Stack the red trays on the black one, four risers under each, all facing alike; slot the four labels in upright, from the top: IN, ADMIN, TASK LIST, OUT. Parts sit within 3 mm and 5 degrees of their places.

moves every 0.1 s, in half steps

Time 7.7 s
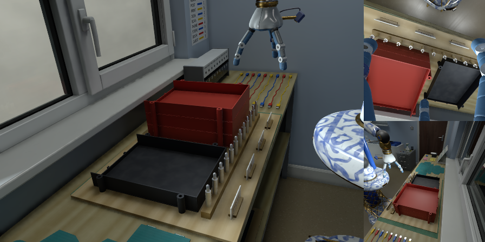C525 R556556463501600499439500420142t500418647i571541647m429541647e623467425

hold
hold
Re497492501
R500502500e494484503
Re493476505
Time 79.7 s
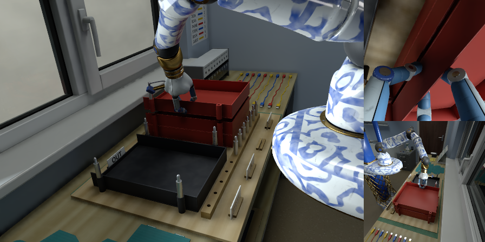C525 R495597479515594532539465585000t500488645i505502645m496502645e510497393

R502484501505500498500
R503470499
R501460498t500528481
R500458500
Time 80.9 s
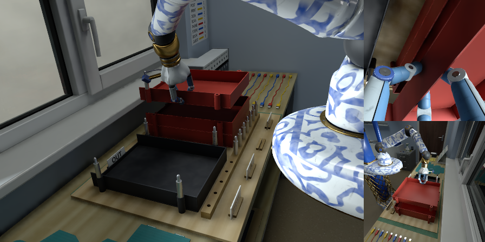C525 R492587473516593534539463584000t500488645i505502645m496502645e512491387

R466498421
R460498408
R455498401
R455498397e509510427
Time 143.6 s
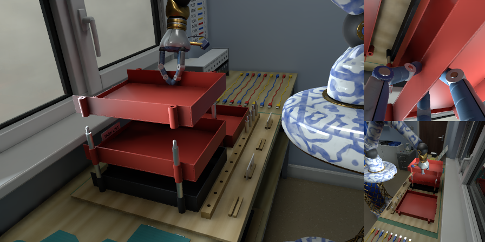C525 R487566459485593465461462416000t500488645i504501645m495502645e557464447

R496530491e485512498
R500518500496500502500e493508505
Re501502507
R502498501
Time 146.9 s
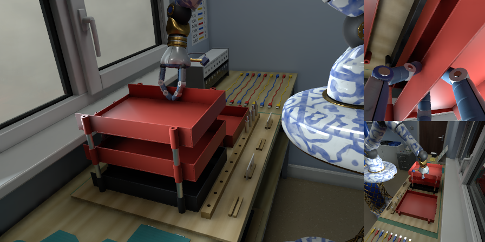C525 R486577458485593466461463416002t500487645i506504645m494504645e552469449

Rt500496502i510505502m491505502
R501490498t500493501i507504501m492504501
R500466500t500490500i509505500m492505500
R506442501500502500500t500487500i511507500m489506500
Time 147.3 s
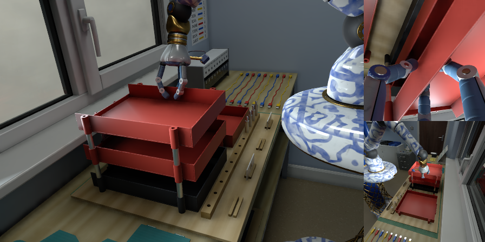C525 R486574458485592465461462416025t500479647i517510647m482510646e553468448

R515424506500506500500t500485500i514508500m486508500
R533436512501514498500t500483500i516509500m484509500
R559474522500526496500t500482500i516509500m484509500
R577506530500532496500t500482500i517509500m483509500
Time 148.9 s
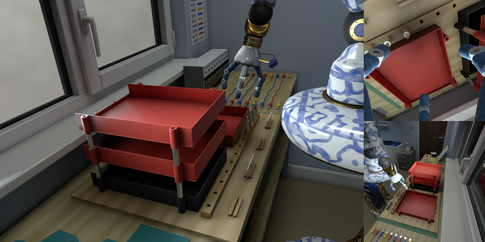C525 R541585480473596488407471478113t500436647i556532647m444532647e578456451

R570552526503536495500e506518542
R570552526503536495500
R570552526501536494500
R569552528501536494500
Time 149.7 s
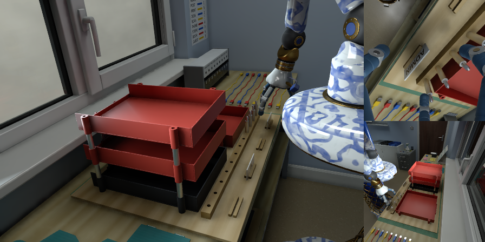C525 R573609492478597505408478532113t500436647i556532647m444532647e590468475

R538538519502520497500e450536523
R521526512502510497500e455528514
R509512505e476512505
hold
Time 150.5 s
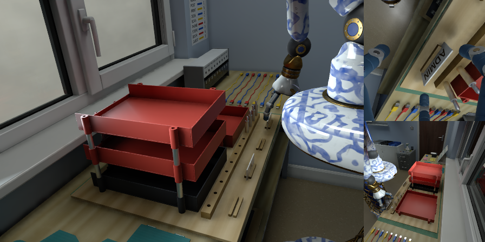C525 R578615495481598508411479541113t500436647i556532647m444532647e582474479

hold
hold
R498500499
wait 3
R500510500
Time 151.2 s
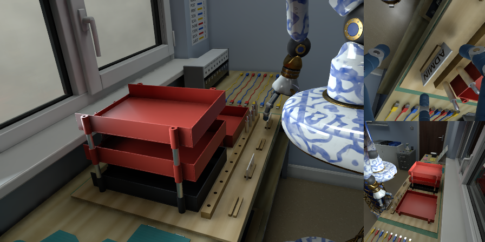C525 R578615495481598508411479541113t500436647i556532647m444532647e582474479

R503522499
R503526499e467530514
R503522499e465528510
R500514500
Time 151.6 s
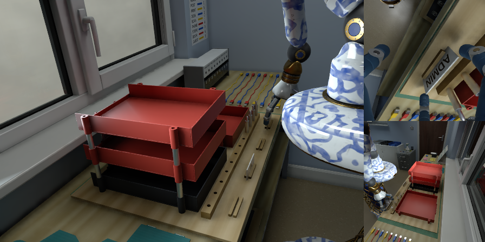C525 R579620495481598507411479541113t500436647i556532647m444532647e576479482

R500504500502502501500
R502500501
Rt500504500i498499500m502499500
Rt500505500i497498500m504498500
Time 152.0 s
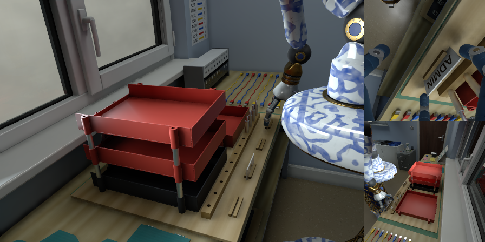C525 R579621495481598508411479541112t500436647i556532647m444532647e575480482

Ri497498500
Rt500500499i499500500m501499500
Rt500504500i493496501m507496501
Rt500501500i498499500m501499500
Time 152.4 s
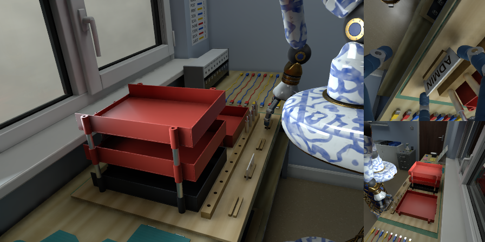C525 R579621495481598508411479541105t500440647i553530647m448530647e575480482

Rt500503500i494496500m507496500
Rt500507500i487493499m513493499
Rt500511500i482491499m518490499
Rt500497500i500502500m499503500
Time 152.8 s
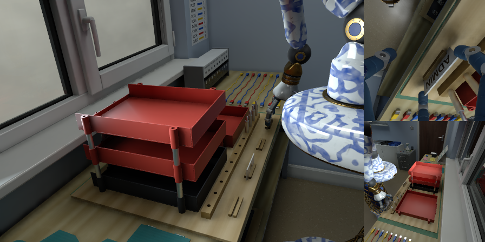C525 R579621495481598508411479541095t500448647i551526647m450526647e575480482

Ri501504500m498505500
Ri501505500m498506500
Ri500504500m500504500
Ri499502500
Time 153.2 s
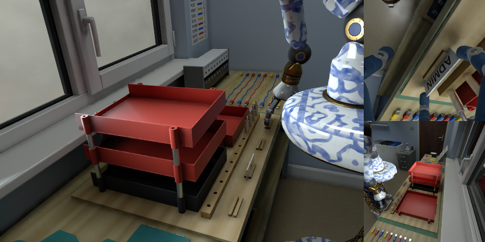C525 R579621495481598508411479541104t500441647i552530647m447531647e575480482

hold
Rt500503500i501500500m499500500
R499500497i498498500m502497500
R496500495t500506500i494495500m507495500e487502495
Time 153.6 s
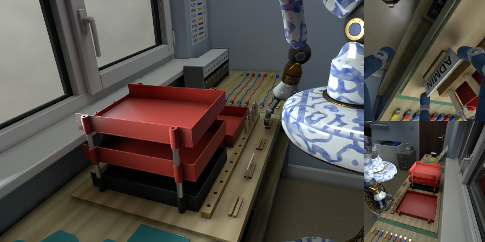C525 R579621495481598508411479541105t500442647i553531647m447532647e575480482

Ri493495500e482502492
Rm506496501e482502495
R500498500e484502496
R497498501e489502496
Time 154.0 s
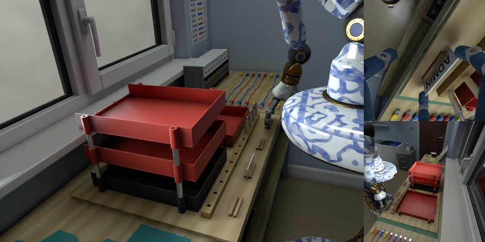C525 R578621494481598508411479541097t500447647i551528647m449527647e571481481

R497500501m506499500e490502497
Rm506499500e494502499
hold
hold
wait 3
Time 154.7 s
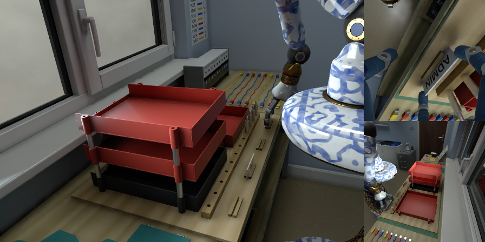C525 R578621494481598508411479541097t500447647i551527647m449527647e570481480

R497476498e492480477
R487450495e497454457
R464432482
R444426473
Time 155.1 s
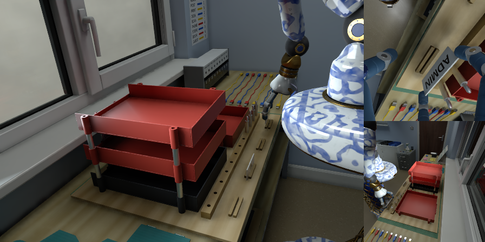C525 R576614494481598509411479541097t500447647i551527647m449527647e570472472

R429424467
R425422467501500498500
R425424467
R423424466
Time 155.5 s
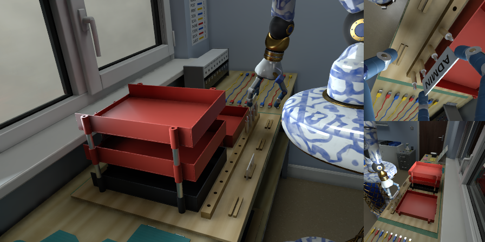C525 R559595486482598510411480541097t500447647i551527647m449527647e574457452

R424424464500500500500
R424422464
R424422464
R424422464
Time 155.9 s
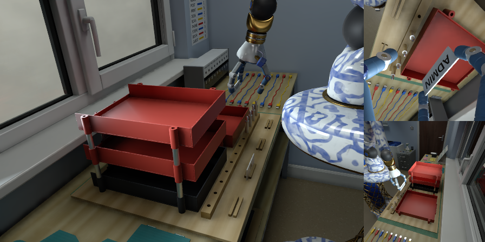C525 R545581479482598510411479540097t500447647i551527647m449527647e576450430

R426424465501502498500
R426426465
R418432465
R411440466501500498500
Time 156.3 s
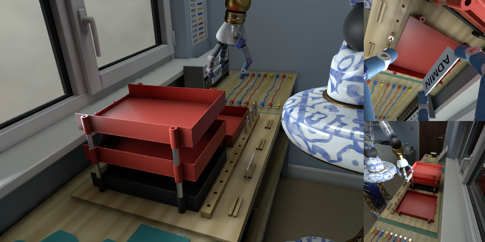C525 R528564471483598511411480540097t500447647i551527647m449527647e581448421

R403456464
R398472465
R394492468500500500500
R392504467502500501500
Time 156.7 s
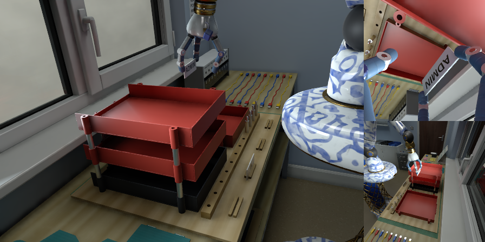C525 R507556464484598512411481541097t500447647i551527647m449527647e570452416

R391510466502500501500
R391510468e421548474
R392512471502500501500
R392512471
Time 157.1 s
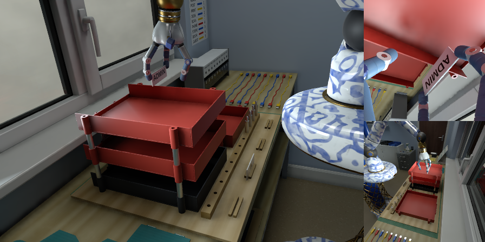C525 R480558456486598513410481541097t500447647i551527647m449527647e553462410

R393512469
R393512469
R395512470502500501500
R401514476
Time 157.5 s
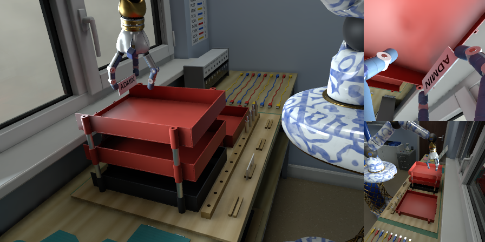C525 R457561449486598514410482541097t500447647i551527647m449527647e538476409

R421522485
R443532495
R463536504
R477536508
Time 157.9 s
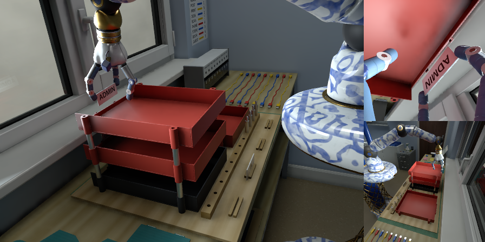C525 R444567447486598514411482541097t500447647i551527647m449527647e528490412

R489522507
R496506502500498500500
hold
hold
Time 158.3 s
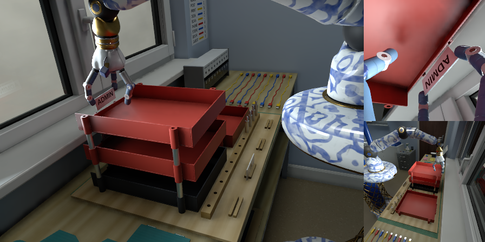C525 R443570448486598514410482540097t500447647i551527647m449527647e527492413

hold
hold
hold
R502498501
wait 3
R500500500
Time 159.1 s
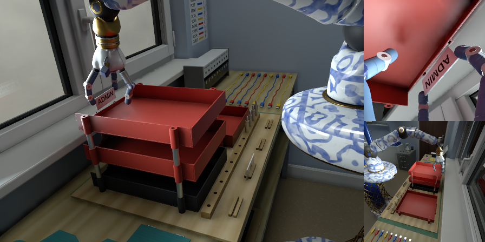C525 R443570448486598514410481540097t500447647i551527647m449527647e527492413

R500500500502502501500
R499502497
R499504497
R500506500
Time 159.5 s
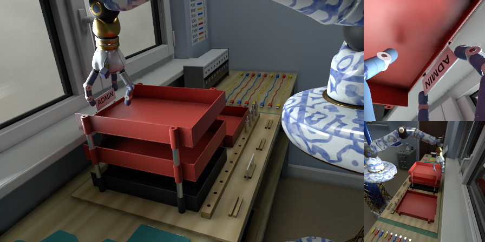C525 R443570448486598515411481541097t500447647i551527647m449527647e527492412

R500506500
R503504499
R504502498
R503500495
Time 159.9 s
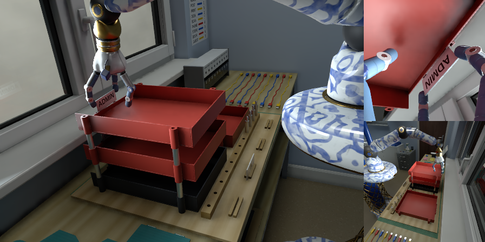C525 R443571448486598515411481541097t500447647i551527647m449527647e527492412

R499500493
R498500492
R497500494
R498500496497500501500
